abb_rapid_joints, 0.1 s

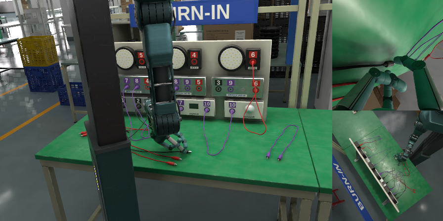R joints -81 -16 106 -5 -91 111, 209 138 15, 61 -36 -71, 61 -35 71, 37, tips 0 30 106, 22 13 153, -22 13 152. Torso joints 770. Base. Camera -232 -895 676, 32 87 -39, 93 -37 -7
MoveAbsJ [-80.8,-16.4,105.6,-4.6,-91.1,111.0], vmax, fine, tool0;
g_MoveTo 37.2;
Set_thumb [0.0,29.8,106.0];
Set_index [22.0,12.7,152.8];
Set_middle [-22.0,12.7,152.4];
Set_torso [770.2];
Set_base [0.0,0.0,0.0];

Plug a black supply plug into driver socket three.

MoveAbsJ [-81.0,-16.4,104.1,-4.5,-89.5,111.2], vmax, fine, tool0;
g_MoveTo 37.8;
Set_index [21.7,13.1,152.8];
Set_middle [-22.4,12.7,152.5];
Set_base [0.2,0.0,0.0];
